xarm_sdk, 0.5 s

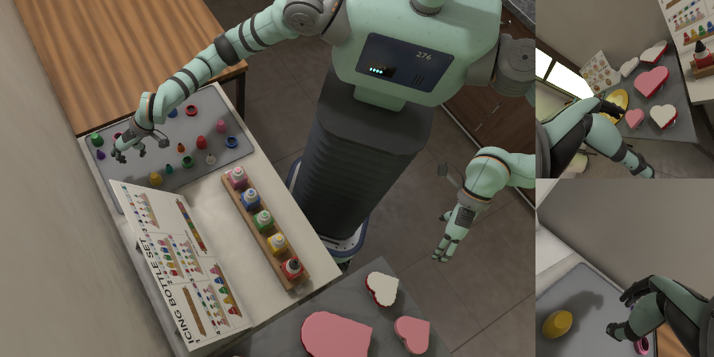R 356 -611 86, 0 1 -100, 61 -79 -1, 38, tips 12 14 104, 18 65 105, 4 65 105. L 374 209 245, 0 0 -100, -100 0 0, 81, tips 13 10 103, 18 -89 104, 3 -90 105. Base. Camera 800 -135 1137, -44 -8 -90, -31 95 7
right.set_servo_cartesian([355.6, -610.6, 86.5, -179.7, -0.4, 37.5])
right.set_gripper_position(402)
right.move_thumb(12.3, 14.1, 104.3)
right.move_index(17.7, 64.7, 105.1)
right.move_middle(3.5, 65.0, 105.0)
left.set_servo_cartesian([374.5, 209.0, 244.6, 179.9, 0.0, -89.9])
left.set_gripper_position(850)
left.move_thumb(12.7, 10.3, 103.3)
left.move_index(17.8, -89.1, 104.3)
left.move_middle(3.4, -89.6, 105.2)
base.move(0.0, 0.0, 0.0)

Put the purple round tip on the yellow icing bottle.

right.set_servo_cartesian([351.0, -719.5, 67.0, -180.0, -0.2, 25.7])
right.set_gripper_position(407)
right.move_thumb(12.5, 14.6, 104.3)
right.move_index(17.7, 64.8, 105.1)
right.move_middle(3.5, 65.5, 105.5)
left.set_servo_cartesian([374.5, 208.9, 244.6, 180.0, 0.0, -89.9])
base.move(0.2, 0.1, 0.0)
